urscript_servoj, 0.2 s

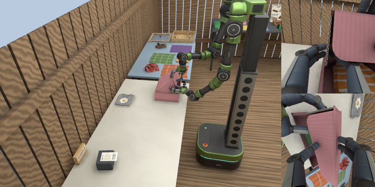R joints -37 11 91 4 -107 38, 508 51 219, 55 0 -84, 84 0 55, 47, tips 0 -32 145, 12 32 146, -12 32 146. L joints -6 -3 48 140 -61 -69, 530 126 159, 99 0 16, 0 -100 1, 2, tips 0 7 142, 12 -12 145, -12 -13 145. Torso joints 828. Base. Camera 306 1863 1299, 24 -79 -56, -97 -24 -7
servoj([-0.6418, 0.1984, 1.5824, 0.0735, -1.8738, 0.6609]) # right
rq_move(160) # right
set_thumb([0.000, -0.032, 0.145]) # right
set_index([0.012, 0.032, 0.146]) # right
set_middle([-0.012, 0.032, 0.146]) # right
servoj([-0.1049, -0.0555, 0.8322, 2.4449, -1.0679, -1.1998]) # left
rq_move(251) # left
set_thumb([0.000, 0.007, 0.142]) # left
set_index([0.012, -0.012, 0.145]) # left
set_middle([-0.012, -0.013, 0.145]) # left
set_torso([0.828])
set_base([0.000, 0.000, 0.0000])

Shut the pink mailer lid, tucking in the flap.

servoj([-0.6386, 0.2025, 1.5748, 0.0748, -1.8721, 0.6577]) # right
rq_move(191) # right
set_thumb([0.000, -0.028, 0.145]) # right
set_index([0.012, 0.030, 0.146]) # right
set_middle([-0.012, 0.030, 0.146]) # right
servoj([-0.1072, -0.0812, 0.8378, 2.4535, -1.0807, -1.2138]) # left
rq_move(236) # left
set_thumb([0.000, 0.011, 0.142]) # left
set_index([0.012, -0.016, 0.145]) # left
set_middle([-0.012, -0.017, 0.146]) # left
set_base([0.000, 0.000, -0.0004])
